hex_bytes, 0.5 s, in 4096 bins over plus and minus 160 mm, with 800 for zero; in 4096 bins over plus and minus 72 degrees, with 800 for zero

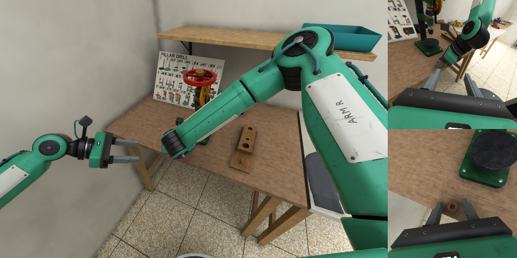R -70 514 429, -7 82 57, 99 1 11, 51. L -201 399 326, 87 41 26, 28 -1 -96, 60. Head -5 42. Camera 534, 0 67 74, 100 0 0

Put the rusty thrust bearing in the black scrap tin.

8018008017FE8077FEFE980080080080080080073E800800
